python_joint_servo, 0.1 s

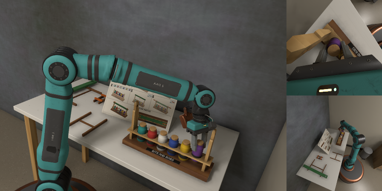R joints 54 3 101 -11 71 -114, 400 -542 122, -10 -18 -98, -89 46 0, 43. Camera -428 -718 735, 78 45 -44, 54 -84 10
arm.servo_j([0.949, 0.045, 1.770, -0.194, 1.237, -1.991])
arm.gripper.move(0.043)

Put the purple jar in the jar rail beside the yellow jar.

arm.servo_j([0.949, 0.053, 1.804, -0.197, 1.196, -1.983])
arm.gripper.move(0.033)
